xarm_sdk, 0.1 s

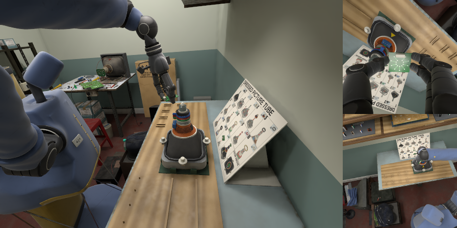R 626 -161 266, 19 -4 -98, -22 97 -8, 52, tips 0 -38 176, 15 37 178, -15 37 178. Base. Camera 546 -787 522, 12 87 -48, 98 -18 -8
arm.set_servo_cartesian([625.7, -160.8, 266.3, -175.2, 10.4, -166.2])
arm.set_gripper_position(293)
arm.move_thumb(0.0, -38.0, 176.1)
arm.move_index(15.2, 36.8, 177.8)
arm.move_middle(-15.2, 37.1, 177.9)
base.move(0.0, 0.0, 0.0)

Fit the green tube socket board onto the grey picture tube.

arm.set_servo_cartesian([623.4, -191.8, 284.4, -179.0, 11.5, -187.4])
arm.set_gripper_position(210)
arm.move_thumb(0.0, -22.0, 172.2)
arm.move_index(15.2, 23.7, 174.8)
arm.move_middle(-15.2, 24.4, 175.2)
